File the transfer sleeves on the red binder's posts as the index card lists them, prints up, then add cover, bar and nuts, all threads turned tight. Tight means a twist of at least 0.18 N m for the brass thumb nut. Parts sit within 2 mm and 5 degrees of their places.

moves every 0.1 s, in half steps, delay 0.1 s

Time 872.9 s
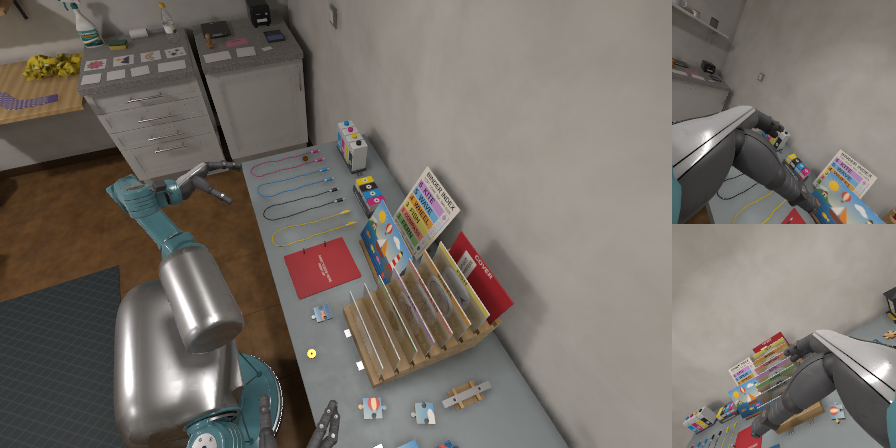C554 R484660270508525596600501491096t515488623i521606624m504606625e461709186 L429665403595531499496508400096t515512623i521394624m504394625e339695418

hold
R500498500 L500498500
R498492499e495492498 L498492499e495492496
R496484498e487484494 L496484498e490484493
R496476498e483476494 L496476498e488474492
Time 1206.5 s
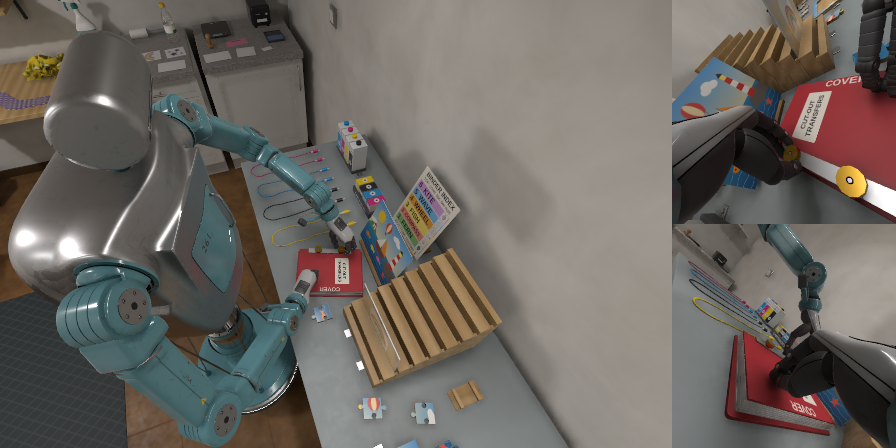C554 R480748372520586547534449579000t516547622i525550626m506549625e437691269 L504746403500600501411500545022t518472624i524431626m506438624e427683458

L497502497500406500500t498505500i500498499m501489501e462558433
Rm500496498 L500500500500424500500m501490500
L504500506501460498500t498501500m500496500
L501500503m500501500
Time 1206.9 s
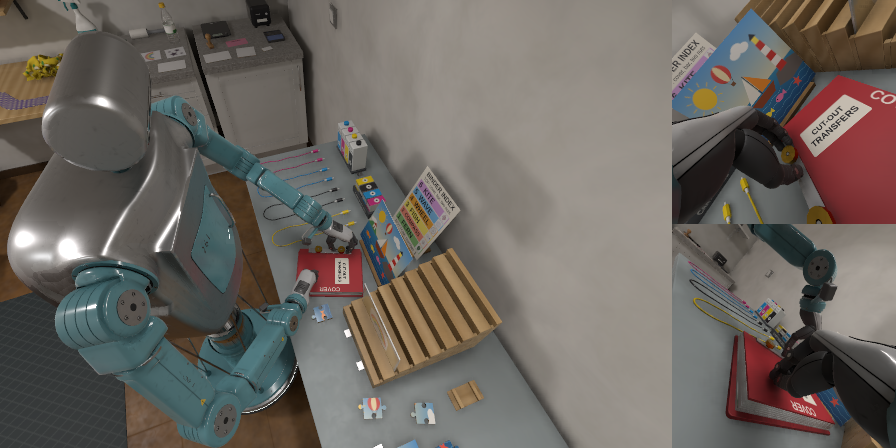C554 R480748372520586547534449579000t516547622i525550626m506549625e437691269 L504746403500600500400500497034t516477624i524429625m507426625e421691448

Lm500503500
hold
hold
L498500499t500498500i500502500m500502500
L496500500t500492500i500507500m500507500
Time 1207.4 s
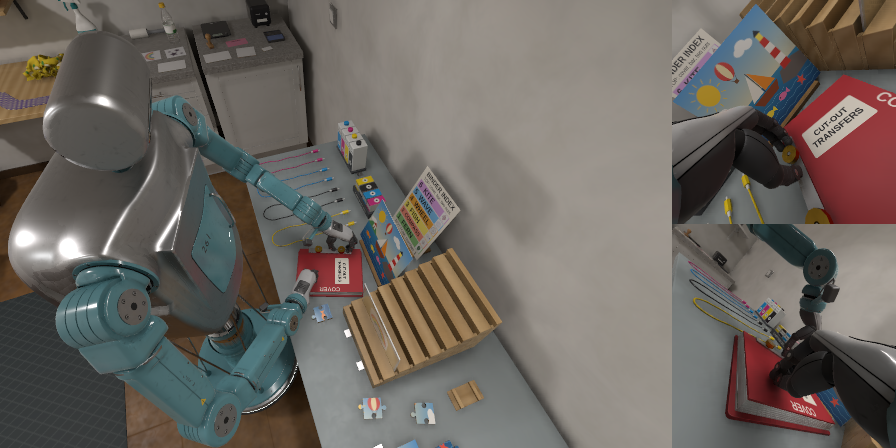C554 R480748372520586547534449579000t516547622i525550626m506549625e437691269 L503746403500600500400500496033t515477624i524429625m506429625e421691447

L497500501499502502500t500489500i500511500m500511500
L499500502499504502500t500495499i500502500m500501500
L497502501500502500500t501488495i499506497m499504497
L496502498500498500500t502478490i498511495m499509494
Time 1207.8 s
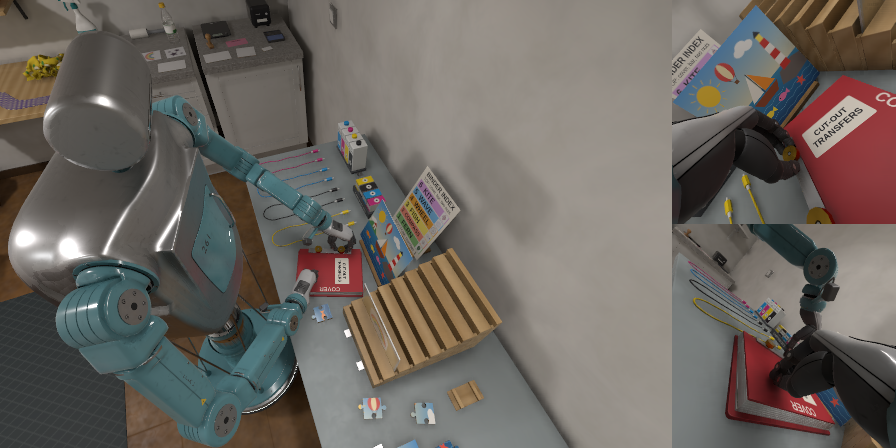C554 R480748372520586547534449579000t516547622i525550626m506549625e437691269 L503746403500600500400500498021t516469624i524433626m507434625e421691448

Lt502476490i498514495m499511494
L500500500500504500500t503477491i497517495m500513495
L500498500500516500500t502484495i498514497m500509498
L500498500500528500500t502486495i498512497m500507498
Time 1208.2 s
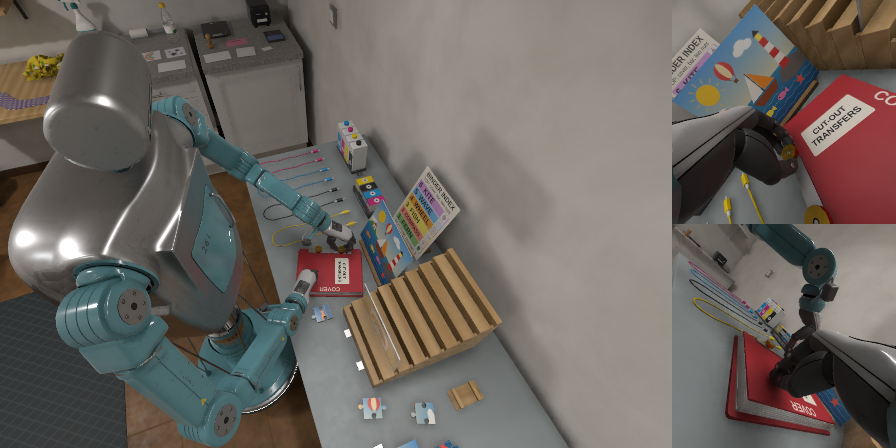C554 R480748372520586547534449579000t516547622i525550626m506549625e437691269 L503746403500600500400500499016t515466622i524433625m506436623e421691449

L500500500500534500500t501484494i498513496m500508497
L500500500500536500500t501480493i497514496m500509497
L500500500500538500500t501478491i497515495m500510496
L499500497499538502500t500476490i498516495m500511496
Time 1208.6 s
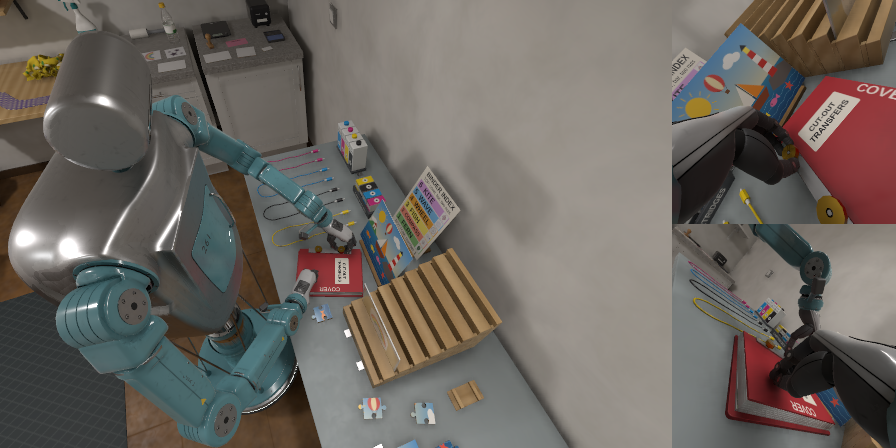C554 R480748372520586547534449579000t516547622i525550626m506549625e437691269 L503746403500600500403500523016t518466623i524433625m505437624e424686455

L499500497499538502500t498476490m501510496
L499500497500538500500m501509496
L499500497500536500500
L498500495499532502500
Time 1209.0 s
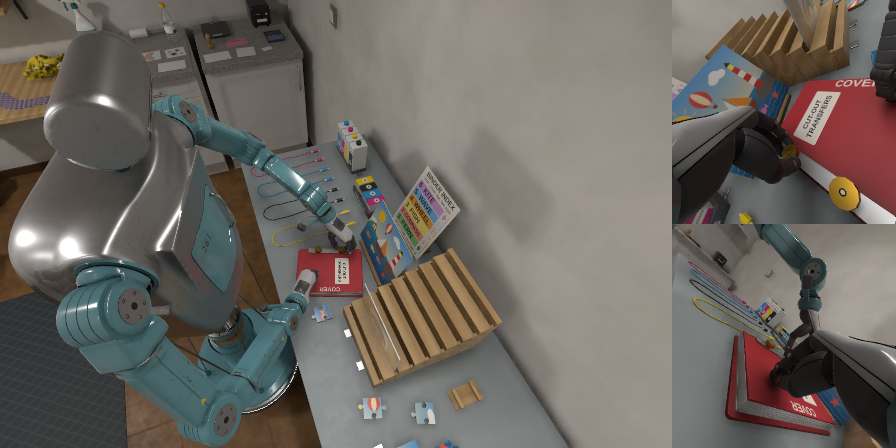C554 R480748372520586547534449579000t516547622i525550626m506549625e437691269 L503746404500600501412500548016t520466623i524433625m506438624e428681460

L498500495499522502500t495476490
L498500495499512502500
L497500497500506500500
hold
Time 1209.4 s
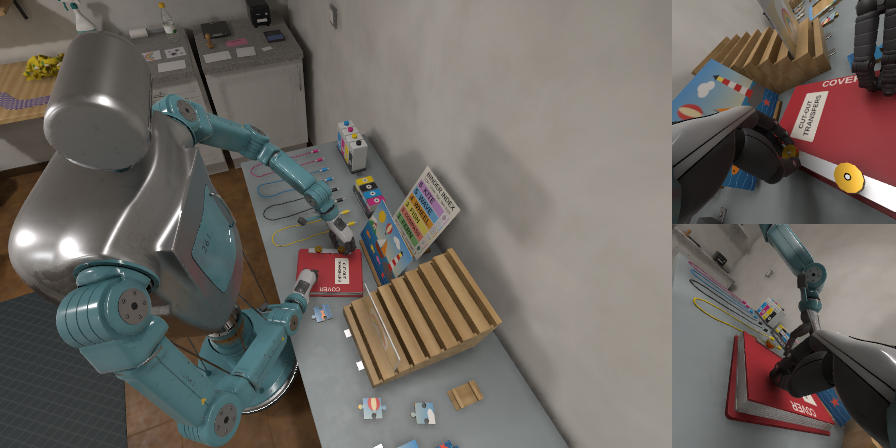C554 R480748372520586547534449579000t516547622i525550626m506549625e437691269 L504746404500600501419500559016t519467623i524433625m506438624e430679461

hold
L498500495499504502500t497488496i499508498m500504498
L498500495499506502500t500501500i500501500m500501500
L497500497500502500500i500499500m500499500
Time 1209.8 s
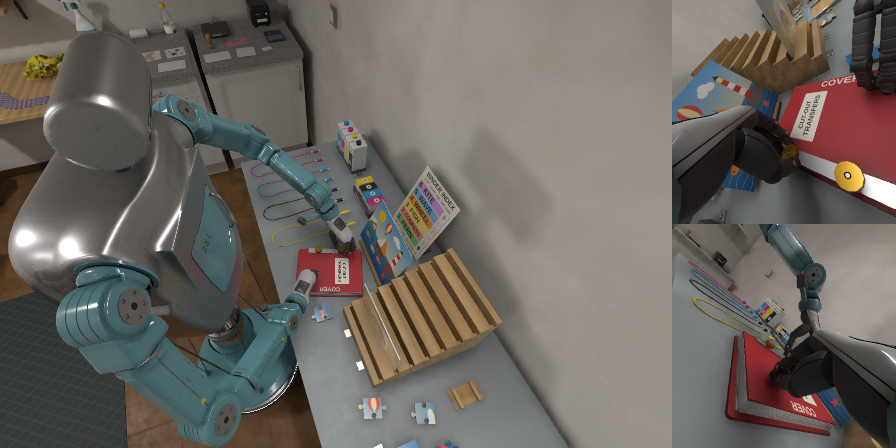C554 R480748372520586547534449579000t516547622i525550626m506549625e437691269 L504746404500600501420499560017t519467623i524433625m505437624e431678461

L497500497500492500500t500501500i500498500m500498500
L495502496499462502500t499501500i500498500m500497500
L498502495499428502500t499502500i500498500m500497500
L499500497500410500500t499503500i500497500m500497500
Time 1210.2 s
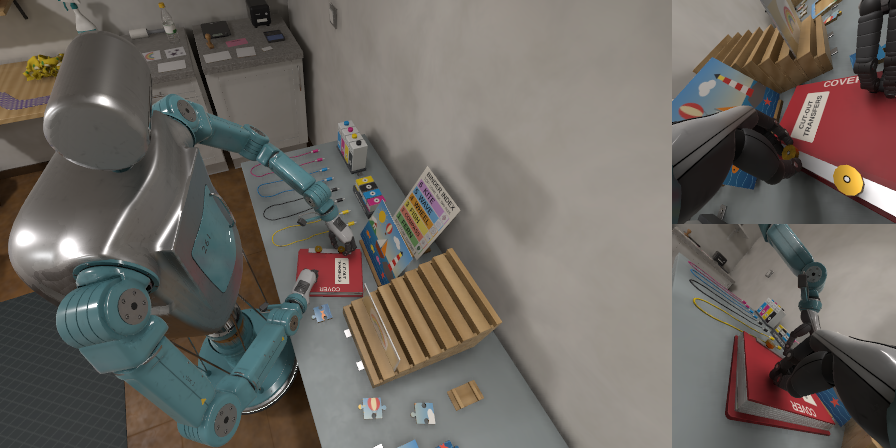C554 R480748372520586547534449579000t516547622i525550626m506549625e437691269 L503746403499600500411499546022t519469623i524431625m505434624e426684457

L500498500501410498500i500499500
L501498503501440498500i500501500
hold
Lt500502500m501500500
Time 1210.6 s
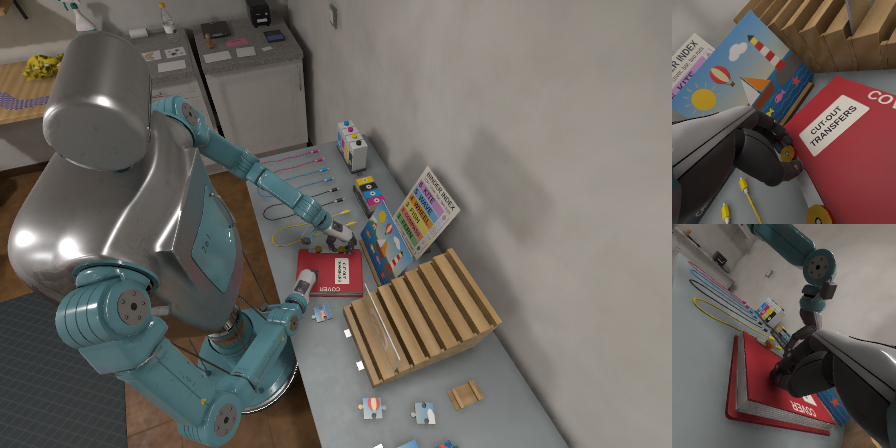C554 R480748372520586547534449579000t516547622i525550626m506549625e437691269 L503746403499600500400499498026t519472623i524430625m505432624e421691448

Lt498504501m501499501
Lt497504501
Li499499500m500499501
Lt498502500m500499500
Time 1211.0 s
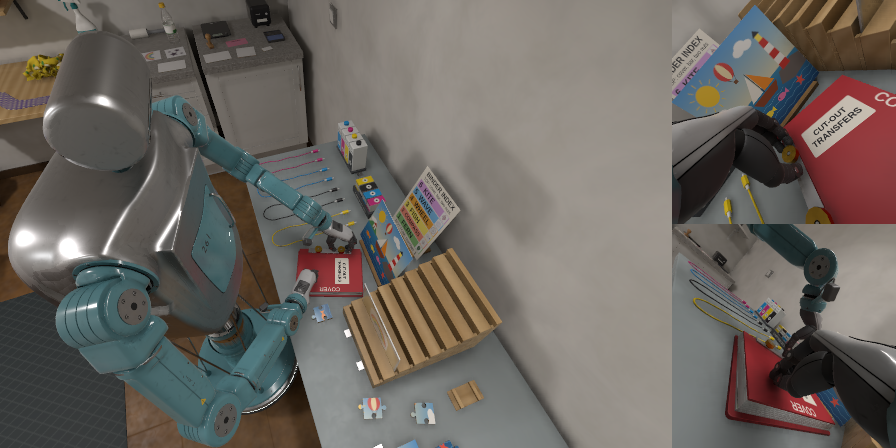C554 R480748372520586547534449579000t516547622i525550626m506549625e437691269 L503746403500600500400500497030t516475624i524430625m506430625e421691448

Lt499495500i500506500m500505500
L499502502501500498500t499490500i500511500m500510500
Lt500493499i500504499m500504499
L499502502500502500500t501485495i498507497m500506497
Lt503475490i498512495m500510494
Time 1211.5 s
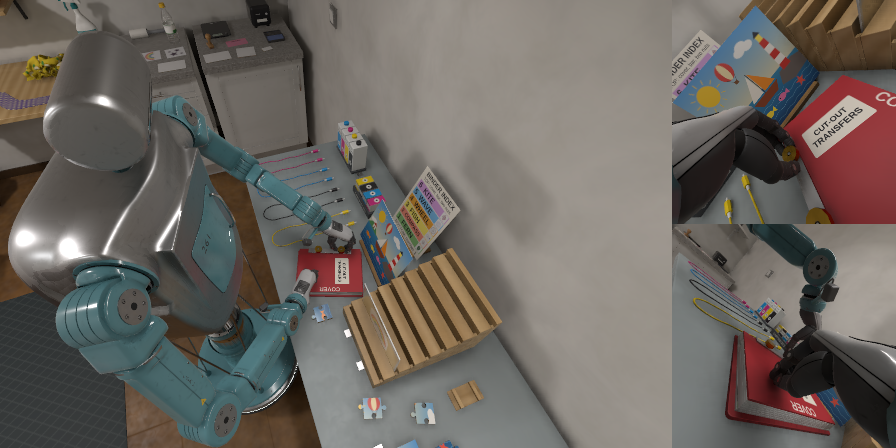C554 R480748372520586547534449579000t516547622i525550626m506549625e437691269 L503746403500600500400500497020t515470624i524434626m506436625e421691448

L499500502500500500500t503474489i498514495m500512494
Lt502474489i498517495m499513495
Lt501480493i498513496m499510497
L500500500500508500500t501483494i498512497m500509497
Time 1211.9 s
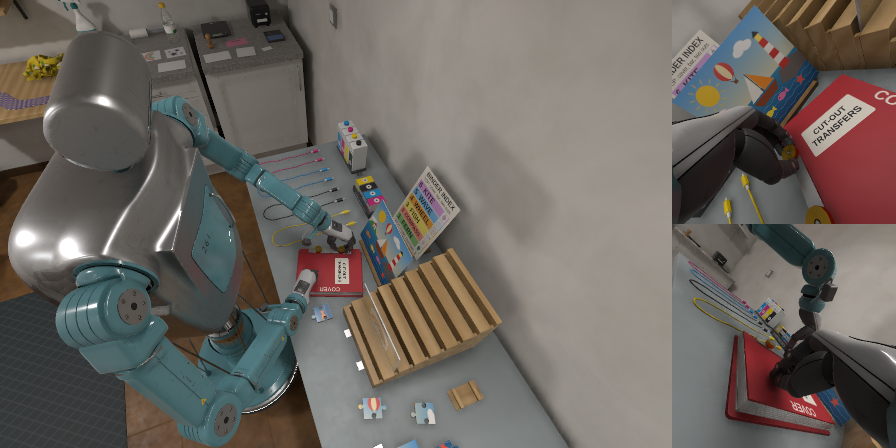C554 R480748372520586547534449579000t516547622i525550626m506549625e437691269 L503746403500600500400500498017t515467623i525434625m505437624e421691448

L500500500502522501500
L500500500500532500500
L500500500500536500500
L500500500500536500500t502480492i497514495m499509496
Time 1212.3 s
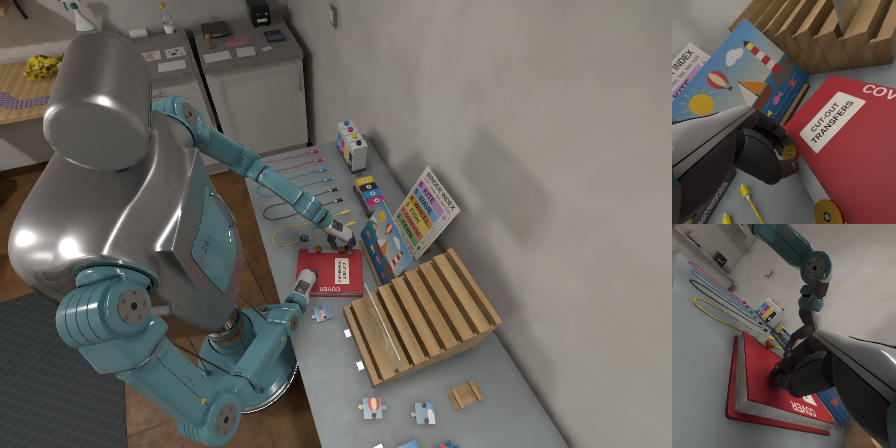C554 R480748372520586547534449579000t516547622i525550626m506549625e437691269 L503746404501600501402501517016t516467623i525434625m506438624e422688453

L499500497499538502500t501477491i497516495m499510496
L499500497499538502500t501474489i497518494m500510495
L499500497499538502500m500509496
L498500495500538500500t499474489
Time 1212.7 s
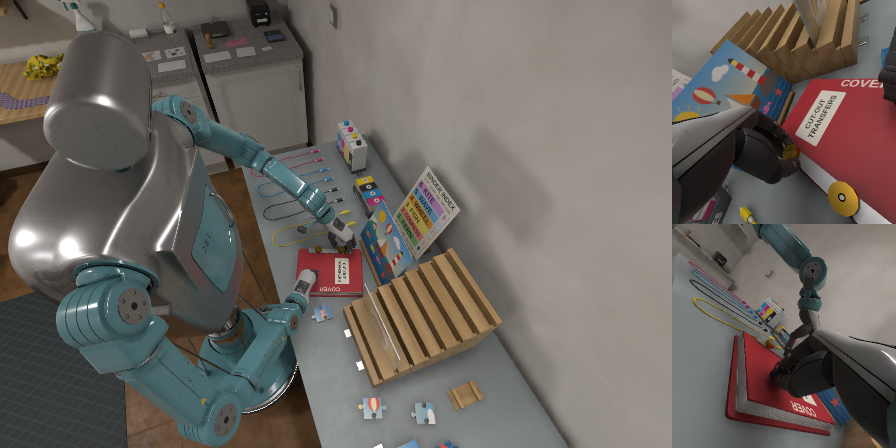C554 R480748372520586547534449579000t516547622i525550626m506549625e437691269 L504746404500600501410500543015t519467623i523433625m506440623e426683458

L498500495500536500500m500507497
L498500495499528502500
L498500495499516502500t495474489
L496500494500508500500
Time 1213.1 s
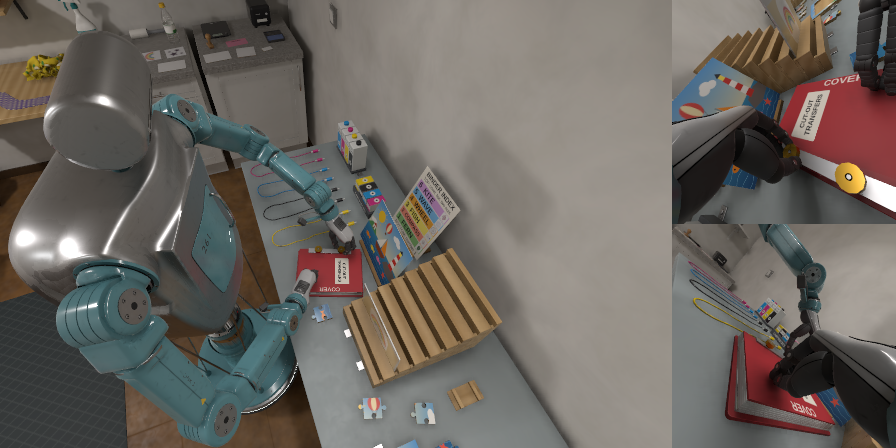C554 R480748372520586547534449579000t516547622i525550626m506549625e437691269 L504746404500600501419500559015t521467623i523433625m505441623e430679461

hold
hold
L498500495499504502500t496487495i499510497m500503498
L498500495499506502500t501500500i499500500m500501500e509490504
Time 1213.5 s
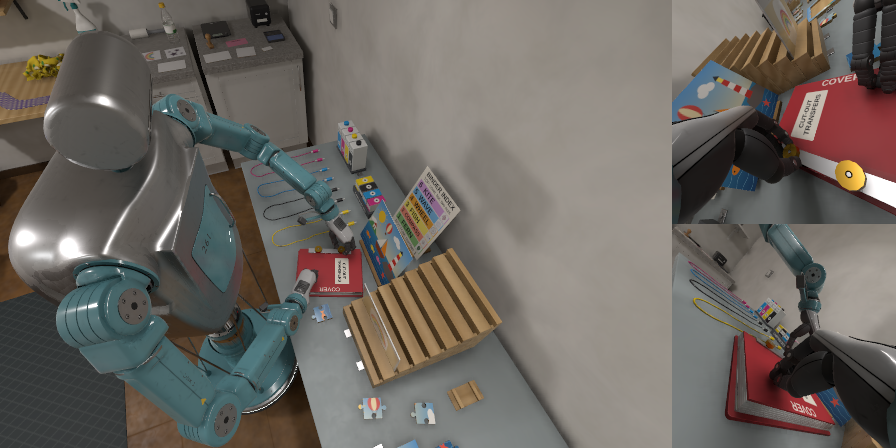C554 R480748372520586547534449579000t516547622i525550626m506549625e437691269 L504746404501600501420500560015t520467623i523433625m505441624e430679461

Lt500501500i500499500m500499500
L496500494500492500500t500501500i500499500m500498500
L494502493499460502500t499501500i500498500m500497500
L496502494499428502500t499502500i500498500m500497500
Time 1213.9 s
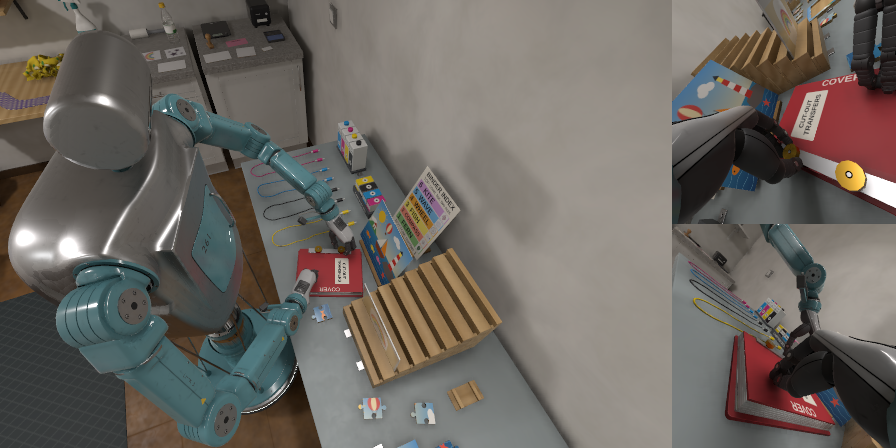C554 R480748372520586547534449579000t516547622i525550626m506549625e437691269 L504747404500600501414500552019t521469623i523430626m504439624e429680460

L498500495498410499500t497507501i500496500m501492501
L501498498501410498500t496509500m501491501
L501498503501442498500t495508500m502491501
L503500508501476498500m502494501
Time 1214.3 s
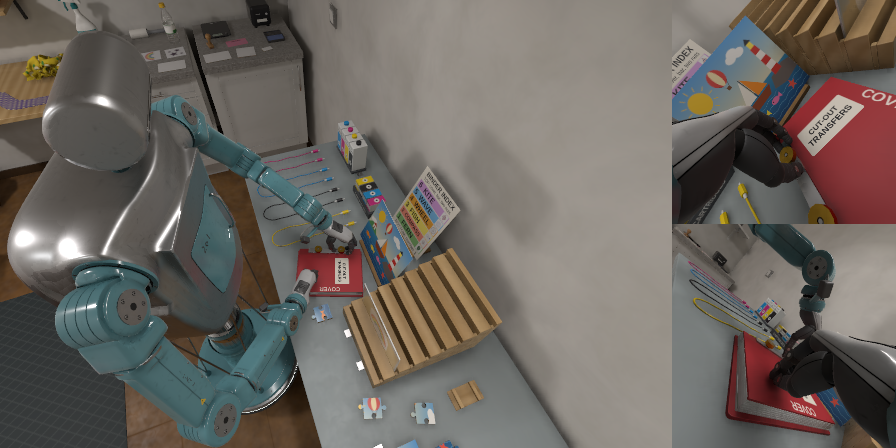C554 R479748372520586547534448579000t516547622i525550626m506549625e437691270 L503746403500600500400500500034t517477624i524427626m505429625e422691448

Lt498500501i500501500m501500501
Li500503500m500502500
Lm500503500
Li500503500
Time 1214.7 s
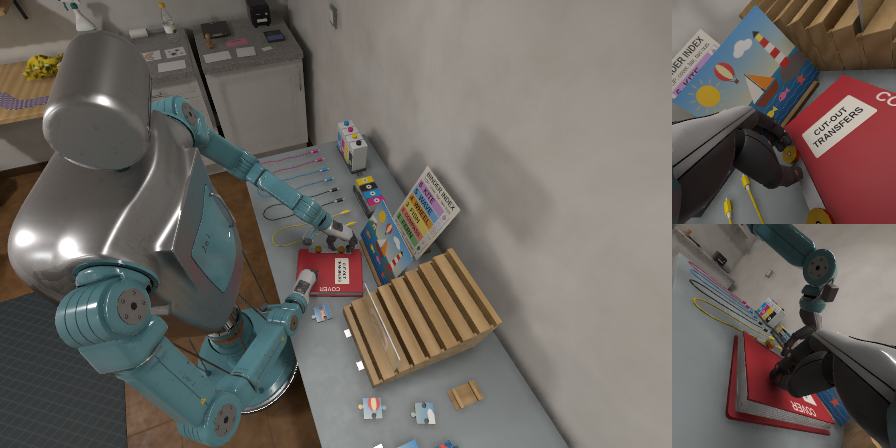C554 R480748372520586547534449579000t516547622i525550626m506549625e437691269 L503746403500600500400500497034t515478625i523429626m506429625e421691448

Lt500499500i500501500
Lt500494500i500506500m500505500
L498502499t500488500i500506500m500511500
L497502501502502501500t501491500i500506500m500506500
L497502501502504501500t501494499i500501499
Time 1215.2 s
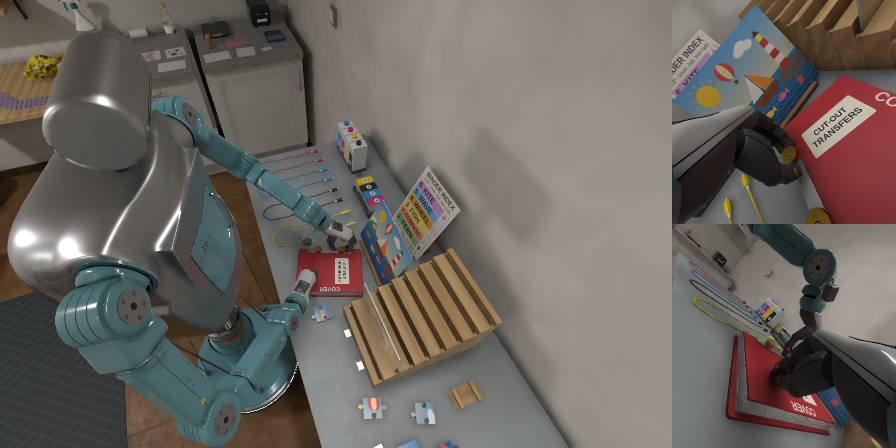C554 R480748372520586547534449579000t516547622i525550626m506549625e437691269 L503746403500600500400500498022t515471625i524433626m507435626e422691448

L498502499500502500500t501494498i500505498m500504498
L498502499500498500500t501484495i499511497m499510496
Lt503474489i498517495m499516493
L498500499500500500500t503470487i497518494m499517492
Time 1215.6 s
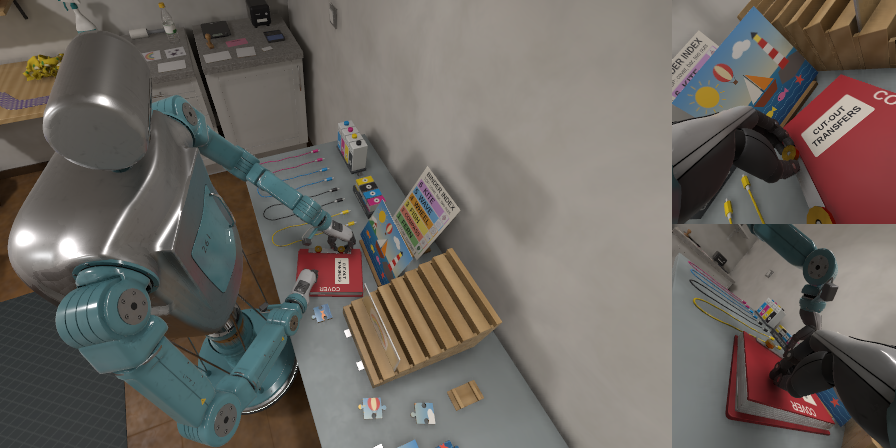C554 R480748372520586547534449579000t516547622i525550626m506549625e437691269 L503746403500600501400500498018t515468624i524434625m506436626e421691448

L500500500500508500500i497518494
L500500500500522500500
L500500500500532500500
L500500500500536500500t502473488i497517494m499515493
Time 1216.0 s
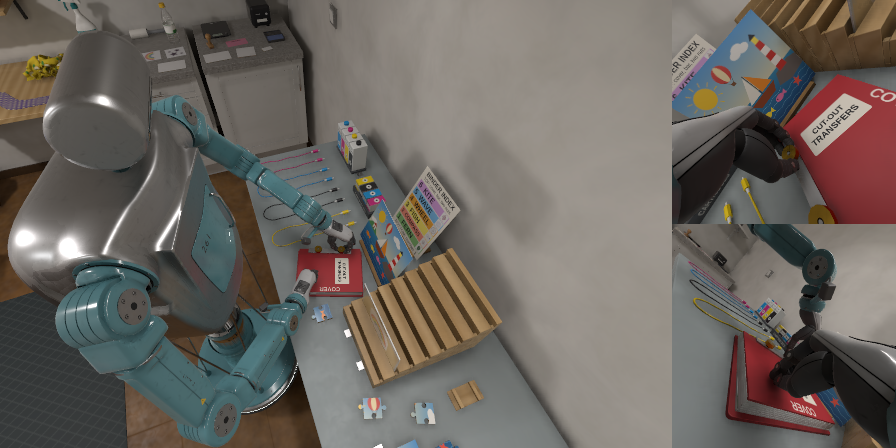C554 R480748372520586547534449579000t516547622i525550626m506549625e437691269 L503746403500600501400500508016t517467624i525435625m506437625e422689451

L500500500500538500500
L499500497499538502500t499473489m500513495
L500500496499538502500
L498500495499538502500
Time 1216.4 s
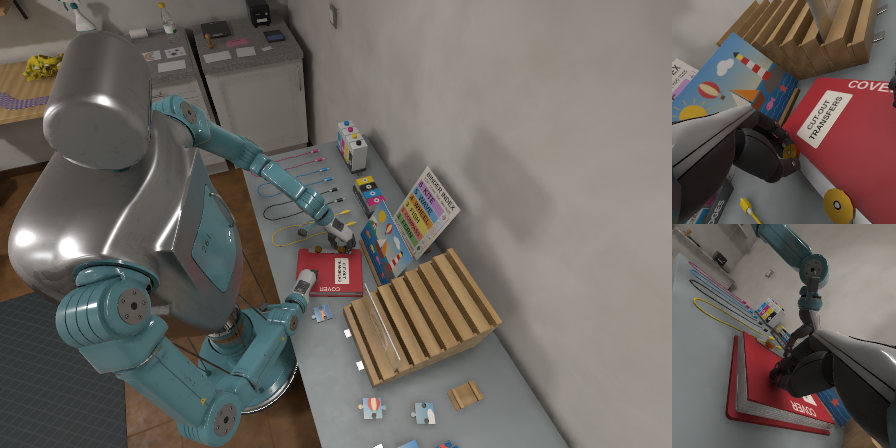C554 R480748372520586547534449579000t516547622i525550626m506549625e437691269 L503746404500600501406500534015t517467624i524434626m506440625e426684457

L496500494499538502500t499474489m500509495
L497500492499536502500t498475490i498517495m500508496
L497500492497528501500t496476490i498516495m500507496
L494500493497518501500i498518494m500506497
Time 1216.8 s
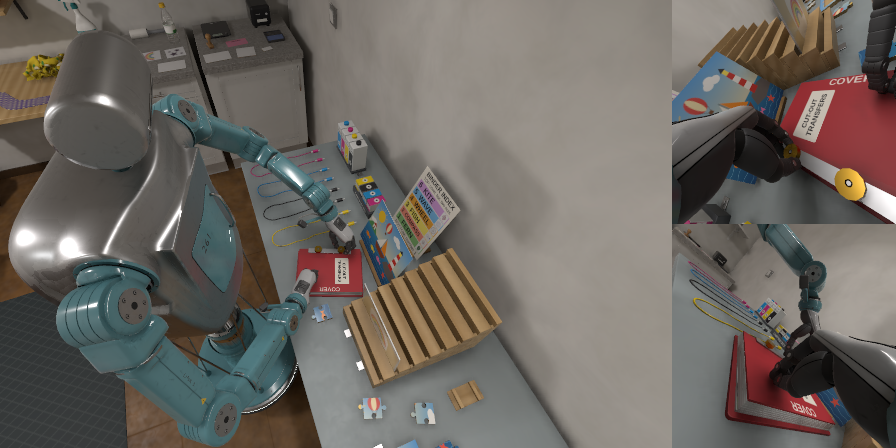C554 R480748372520586547534449579000t516547622i525550626m506549625e437691269 L504746404500600501417499555015t519467624i523433626m506441624e430679461

L494500493500510500500
hold
hold
L495500491499504502500t498487496i499509498m500504499
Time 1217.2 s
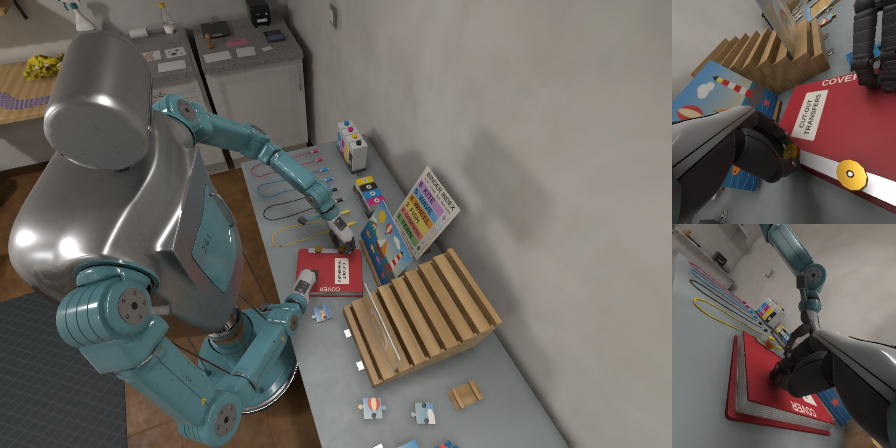C554 R480748372520586547534449579000t516547622i525550626m506549625e437691269 L504746404501600501420500560015t518467624i523433626m506441624e430678461

L495500491499506502500t501500500i500501500m500501500
L494500493499504502500t500501500i500499500m500499500
L494502493499494502500t500501500i500499500m500498500
L495502491499462502500t499502500i500498500
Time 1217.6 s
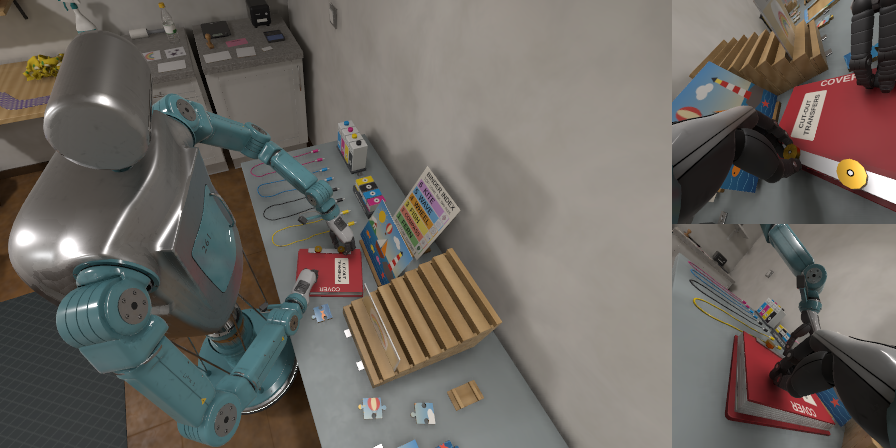C554 R480748372520586547534449579000t516547622i525550626m506549625e437691269 L504746404500600501421499561019t518469624i523431626m506439625e430678461

L495500491500428500500t499503500i500498500m500497500
L496500494499410497500t499508500i500495500m501491500
L499500497499410497500t500508500i500497499m501490500e467554432
L502500501498440499500t505507500m501492500
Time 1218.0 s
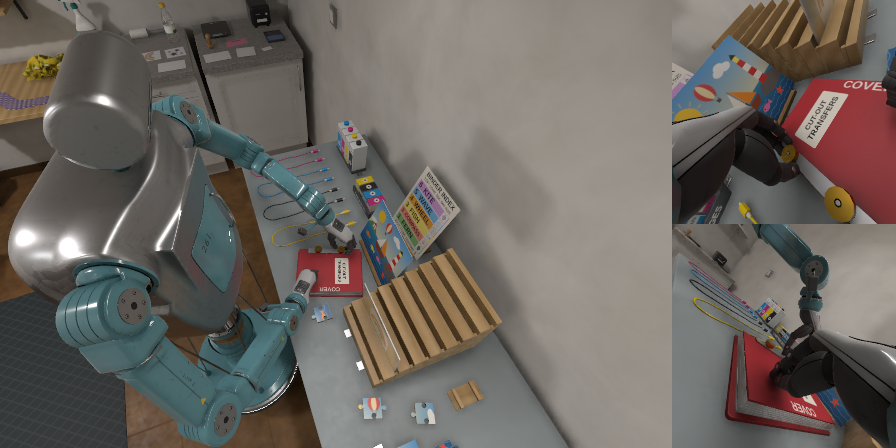C554 R480748372520586547534449579000t516547622i525550626m506549625e437691269 L503747403500600500401500516030t509474624i525427626m506433625e423689451

L505498504501474498500t511505501i498499499m501495500
Li500501500m500501500
L500500500i500503500
Lt500498500
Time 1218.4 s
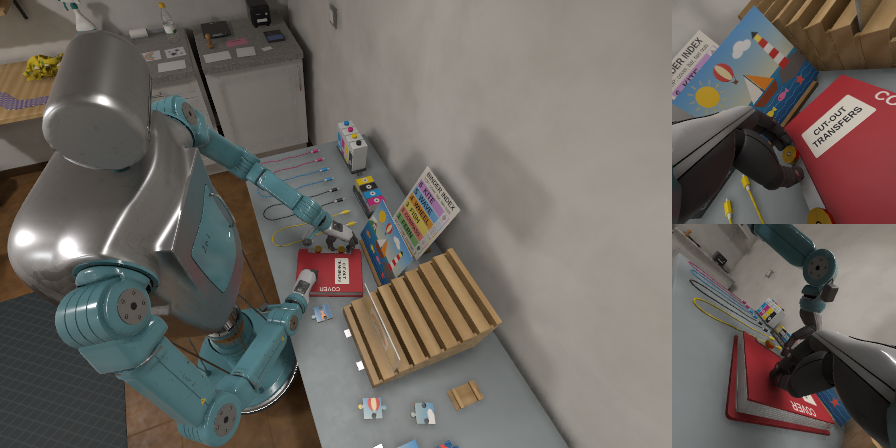C554 R479748372520586547534449579000t516547622i525550626m506549625e437691269 L503746403500600501400500498038t517480624i524427625m507428625e422690448

Lt499498500
Lt499497500
Lt498495500i500504500m500505500
L497500501499500502500t499490500i500510500m500510500
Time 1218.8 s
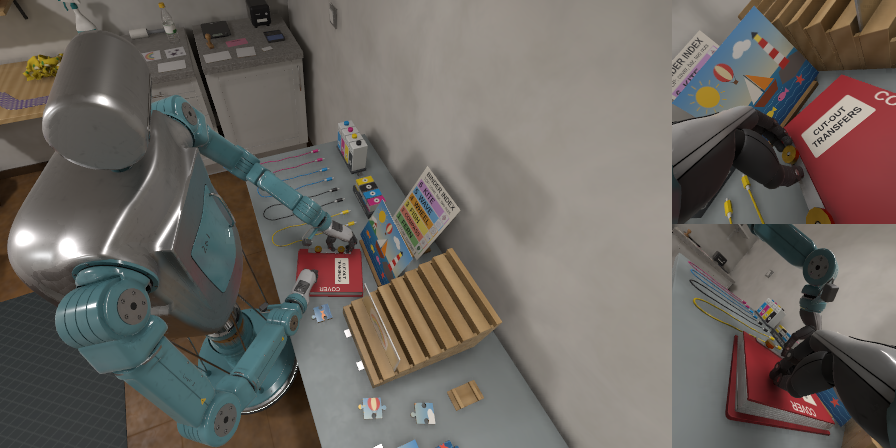C554 R479748372520586547534449579000t516547622i525550626m506549625e437691269 L503746403500600501400500498032t516477624i524430625m506430625e422691448

Lt499491500i500508500m500508500
L497502501499504502500t500494498i500502499m500501499
Lt501486495i499506497m500505496
L497502501500498500500t503476490i498512495m499511494
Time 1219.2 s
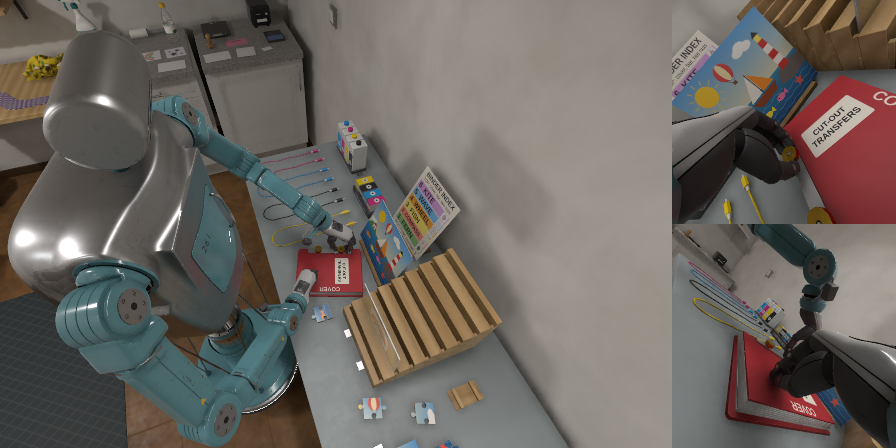C554 R479748372520586547534449579000t516547622i525550626m506549625e437691269 L503746403499600500400499500019t515468623i524433625m506434625e422690449

Lt503476490i498515495m499513494
L500500500500500500500t503476490i497517495m499514494
L500500500500508500500m500514495
L500498500500522500500t503479492i497515496m500512496
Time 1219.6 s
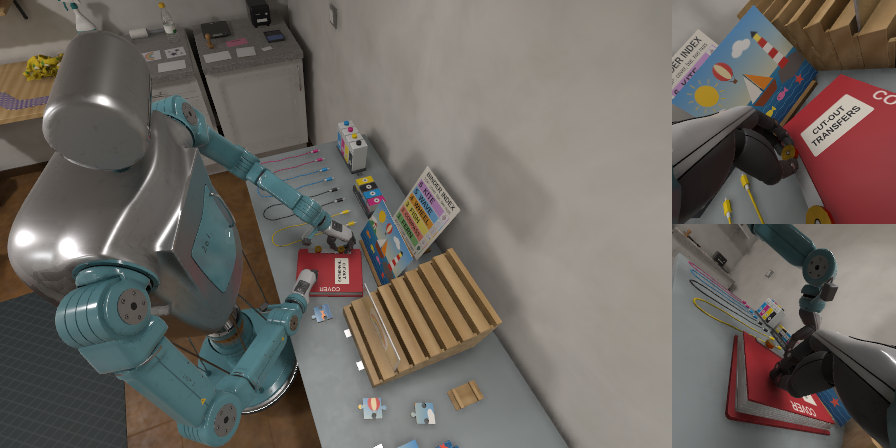C554 R480748372520586547534449579000t516547622i525550626m506549625e437691269 L503747403500600500400500500017t515467623i524434625m505436624e422690449

L500500500500532500500t502485495i498512497m500508498
L500500500500536500500t501481493i498513496m500510496
L500500500500536500500t501479492i498514496
L499500497500538500500t500476490i498516495m500511495
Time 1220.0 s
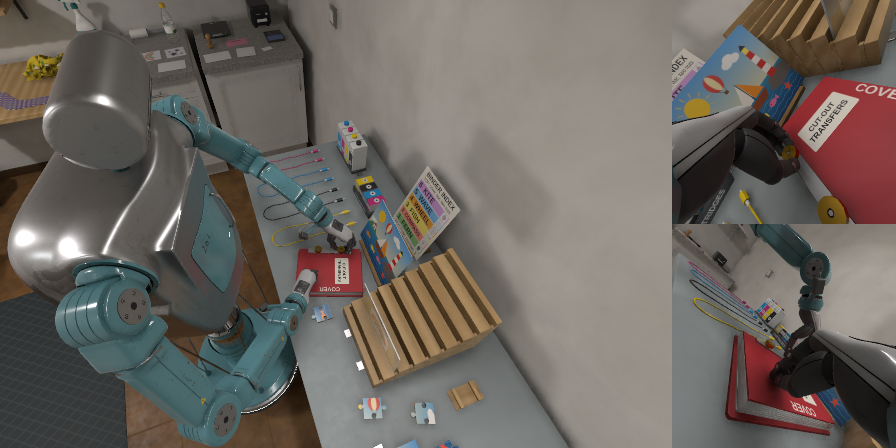C554 R479748372520586547534449579000t516547622i525550626m506549625e437691269 L503746403500600500403500524017t518467623i524434625m506437624e424686455

L499500497499538502500t499475489m500511495
L499500497499538502500i498517494
L499500497497538501500t497476490
L498500495498536499500
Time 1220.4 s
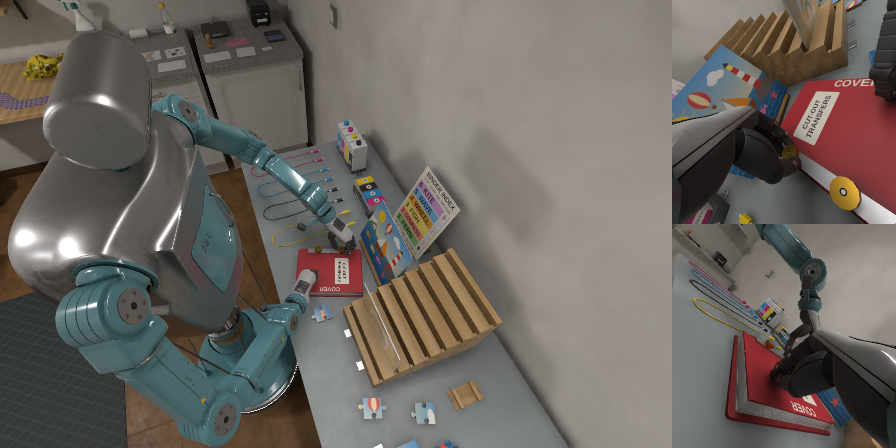C554 R479748372520586547534449579000t516547622i525550626m506549625e437691269 L503746404500600500413500549016t521467623i524434625m505439624e428681460

L498500495500528500500t494476490m501509496
L498500495500516500500
L497500497499508502500
Lt492475489
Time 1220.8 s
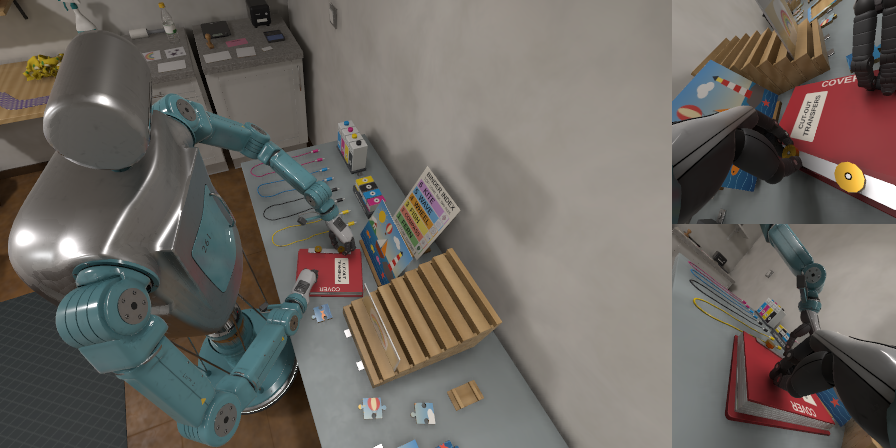C554 R479748372520586547534449579000t516547622i525550626m506549625e437691269 L504746404500600500420500560016t521467623i524434625m506439624e431678462

hold
hold
L496500494500504500500t495487496i499509498m500504499
L496500494500506500500t501500500i500501500m500501500
Lt500501500i500499500m500499500
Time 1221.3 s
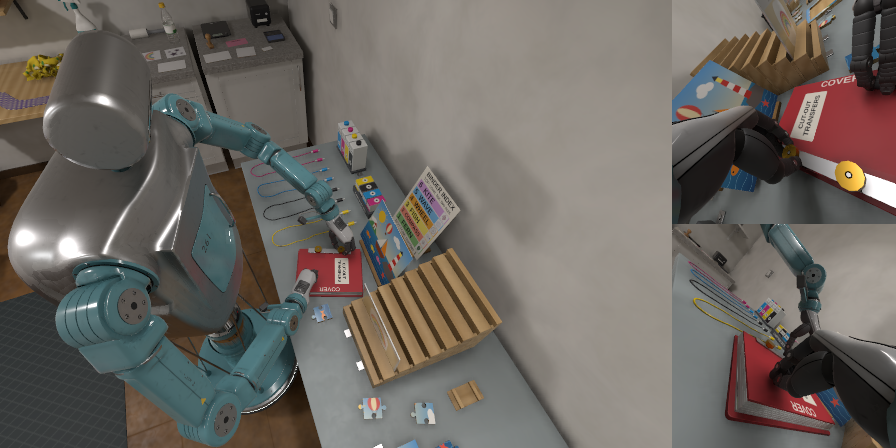C554 R479748372520586547534449579000t516547622i525550626m506549625e437691269 L504746404500600500420500561017t521467623i524433625m505438624e431678462

L495500496499494502500t499501500i500499500m500498500
L496502494499462502500t499502500i500498500m500497500
L496502494499428502500t499503500i500498500m500497500
L497500497500410500500t499504500i500497500m501497500
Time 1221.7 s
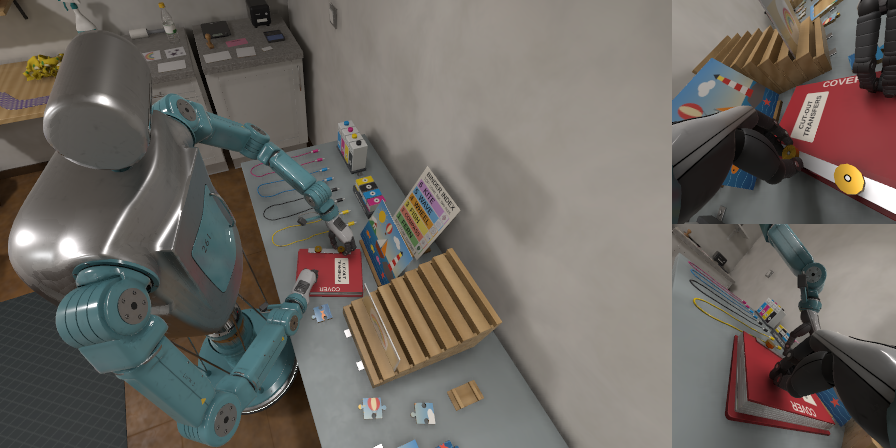C554 R479748372520586547534449579000t516547622i525550626m506549625e437691269 L503747403499600500412499547022t521470623i524431626m505435624e427683458

L500500500501410498500t500502500i500499500m501498500
L501500503501440498500m501499499
L501500503i500501500
hold
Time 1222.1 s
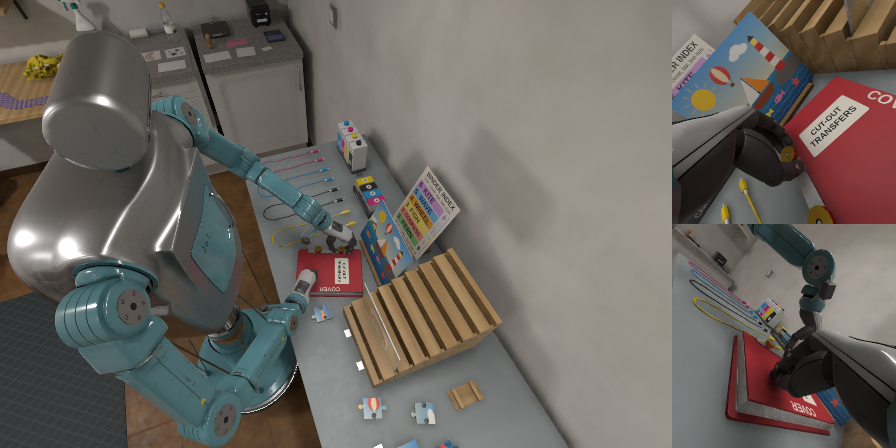C554 R479748372520586547534449579000t516547622i525550626m506549625e437691270 L503746403500600499400500499027t521472623i524430626m506432624e422691448

Lt499501500
Lt498502501m500499501
hold
Lt499501500
Lt495497500i500506500m500503501
L499500502m500509501
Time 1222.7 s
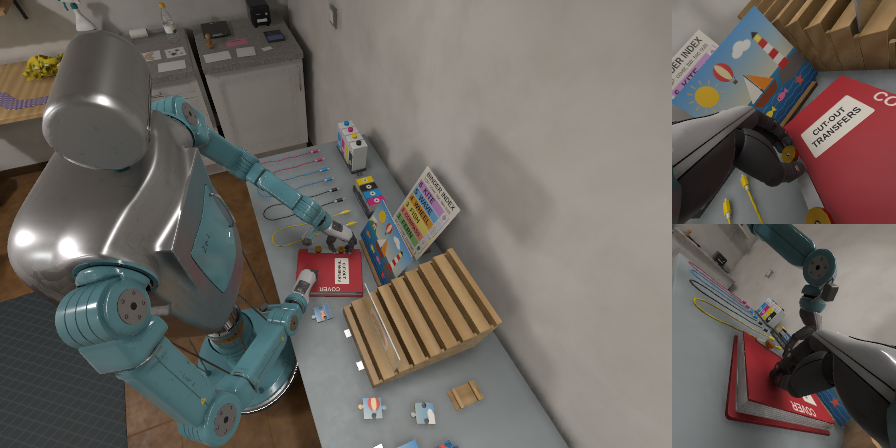C554 R479748372520586547534449579000t516547622i525550626m506549625e437691269 L503746403500600500400500498027t519474624i524431626m506432625e422691448

Lt497492501i500506500m500504501
L498502504502504501500t499497501i500501500m500499500
L497502501t500501500i500503499m500501499
L497502501500498500500t501491497i499509498m500509497
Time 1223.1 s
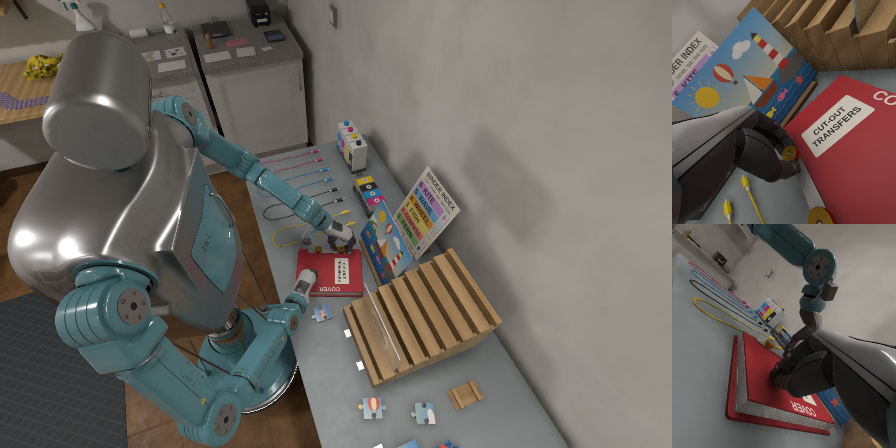C554 R479748372520586547534449579000t516547622i525550626m506549625e437691269 L503746403500600500400500500021t515470625i525433626m506434626e422690449

Lt502479492i498515495m499515494
L497500501500500500500t503470487i497519493m499517492
L498500499500510500500m499515493
L498500499500522500500i496519494m500515494e511484525
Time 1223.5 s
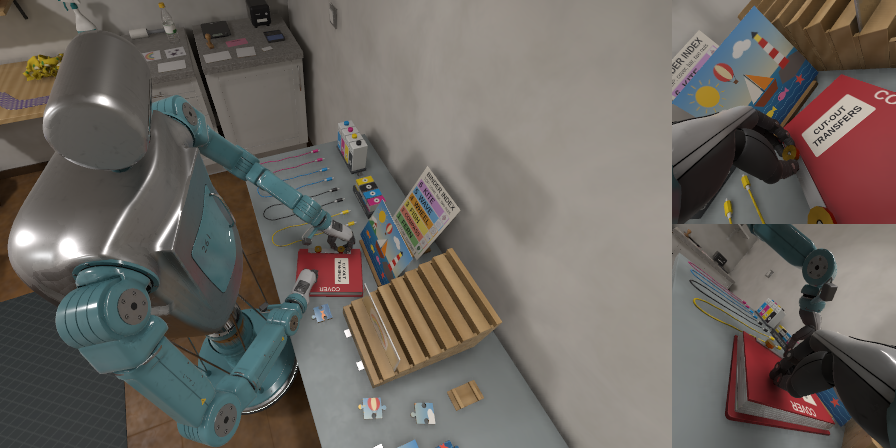C554 R479748372520586547534449579000t516547622i525550626m506549625e437691269 L503746403500600500400500501015t515467624i525435626m506439624e421690449

L498500499500530500500
L498500499499536502500i496520493
L499500497499538502500t501474489i497520493m499513494
L498502495499540502500t499476490i497518494m499511495
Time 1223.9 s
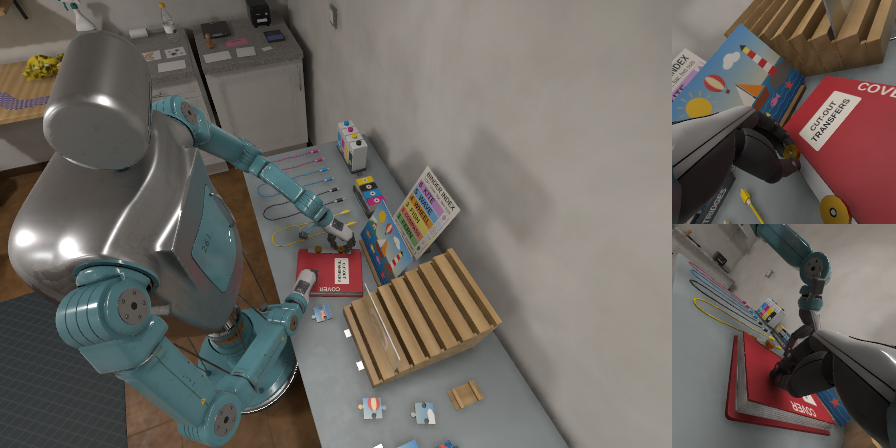C554 R479748372520586547534449579000t516547622i525550626m506549625e437691269 L503746404500600501403500524015t519468624i525434626m507440625e424686456

L498502495499540502500t498477491i497517495m499509496
L498502495499540502500t496479492i497516495m500508497
L496502494499538502500t495480492i497515495m500507497
L496502494499536502500t494480492m501505497
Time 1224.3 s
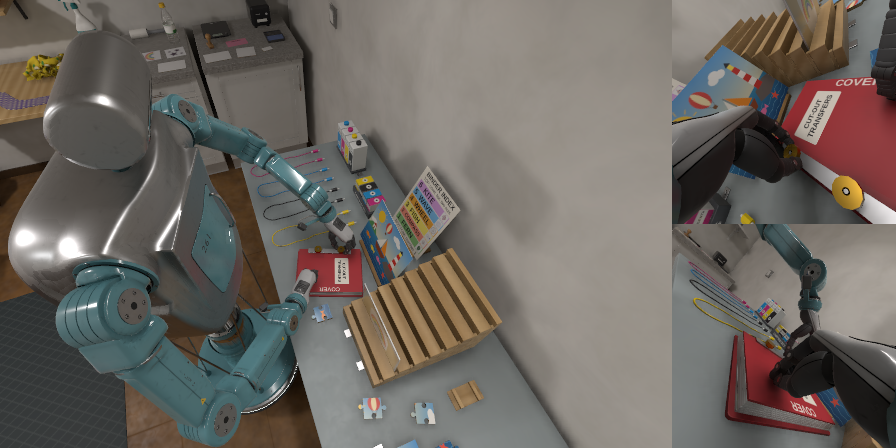C554 R479748372520586547534449579000t516547622i525550626m506549625e437691269 L504746404500600501413500549015t521468624i524434626m505442624e429680460

L496502494499530502500t492481493m501504498
L496500494500518500500t492480493i498517495
L495500491499510502500t499480492i498519494m500505498
Lt502480493i498520494m500506498
